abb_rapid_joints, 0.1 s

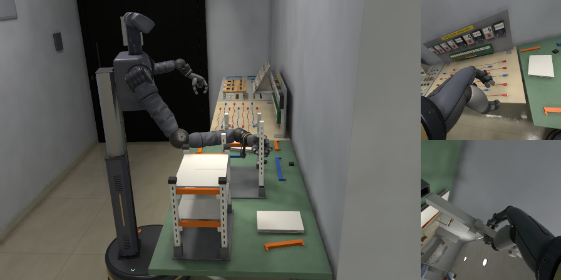R joints 29 20 -28 67 -61 -80 3, 601 -464 223, -19 -98 0, 98 -19 0, 15, tips 16 30 124, 24 60 126, 7 60 125, -10 42 56, -22 42 51. L joints -46 65 48 126 67 -59 35, 408 422 306, 8 -25 -97, -98 -22 -3, 40, tips 15 -19 125, 24 -74 125, 6 -75 125, -10 -40 66, -22 -39 60. Torso joints 860. Base. Camera 214 -2009 903, 9 93 -36, 99 -11 -4
T_ROB_R: MoveAbsJ [28.7,20.0,-27.9,67.4,-61.0,-80.2,3.1], vmax, fine, tool0;
T_ROB_R: g_MoveTo 14.9;
T_ROB_R: Set_thumb [15.7,30.4,124.1];
T_ROB_R: Set_index [23.9,60.2,125.9];
T_ROB_R: Set_middle [7.0,60.4,125.1];
T_ROB_R: Set_ring [-10.3,42.0,56.3];
T_ROB_R: Set_little [-21.8,41.6,50.7];
T_ROB_L: MoveAbsJ [-45.8,64.5,47.9,126.2,67.4,-59.2,35.3], vmax, fine, tool0;
T_ROB_L: g_MoveTo 39.9;
T_ROB_L: Set_thumb [15.1,-19.2,124.6];
T_ROB_L: Set_index [23.5,-73.7,124.9];
T_ROB_L: Set_middle [6.5,-74.5,125.0];
T_ROB_L: Set_ring [-9.9,-40.5,66.1];
T_ROB_L: Set_little [-21.6,-39.4,59.9];
Set_torso [859.9];
Set_base [0.0,0.0,0.0];

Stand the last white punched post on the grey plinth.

T_ROB_R: MoveAbsJ [28.5,20.0,-27.8,67.6,-60.7,-79.9,3.4], vmax, fine, tool0;
T_ROB_R: g_MoveTo 0.2;
T_ROB_R: Set_thumb [17.1,47.4,118.5];
T_ROB_R: Set_index [22.0,50.4,122.2];
T_ROB_R: Set_middle [6.2,51.8,121.4];
T_ROB_R: Set_ring [-10.6,42.2,56.1];
T_ROB_R: Set_little [-21.4,41.6,50.6];
T_ROB_L: MoveAbsJ [-45.8,64.5,48.0,126.2,67.4,-59.2,35.2], vmax, fine, tool0;
T_ROB_L: g_MoveTo 40.3;
T_ROB_L: Set_thumb [15.4,-18.8,123.9];
T_ROB_L: Set_index [23.5,-73.9,125.0];
T_ROB_L: Set_middle [6.4,-74.7,125.1];
T_ROB_L: Set_ring [-9.9,-40.5,66.2];
T_ROB_L: Set_little [-21.4,-39.4,60.0];
